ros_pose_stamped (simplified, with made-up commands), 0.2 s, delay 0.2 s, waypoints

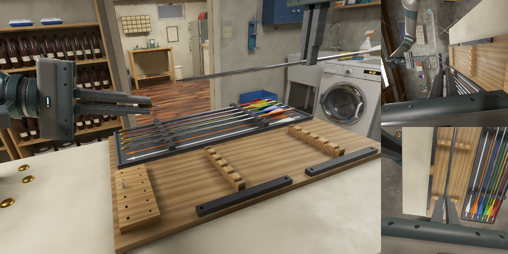R 501 -399 284, 0 0 -100, 98 -21 0, 8. L 582 0 246, -24 -94 -25, -2 26 -97, 7. Base. Camera 202 128 373, 78 -47 -42, -54 -84 -7
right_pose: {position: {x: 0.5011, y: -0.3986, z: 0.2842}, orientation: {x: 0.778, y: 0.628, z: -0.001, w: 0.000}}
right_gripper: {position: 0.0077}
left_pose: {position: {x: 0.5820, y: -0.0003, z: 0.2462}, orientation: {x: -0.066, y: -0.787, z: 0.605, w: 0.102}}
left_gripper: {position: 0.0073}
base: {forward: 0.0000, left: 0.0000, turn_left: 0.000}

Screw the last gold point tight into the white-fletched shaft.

right_pose: {position: {x: 0.5003, y: -0.3991, z: 0.2846}, orientation: {x: 0.780, y: 0.626, z: -0.001, w: -0.002}}
right_gripper: {position: 0.0000}
left_pose: {position: {x: 0.5865, y: -0.0211, z: 0.2762}, orientation: {x: 0.149, y: -0.696, z: 0.639, w: 0.293}}
left_gripper: {position: 0.0000}
base: {forward: 0.0002, left: -0.0001, turn_left: 0.000}
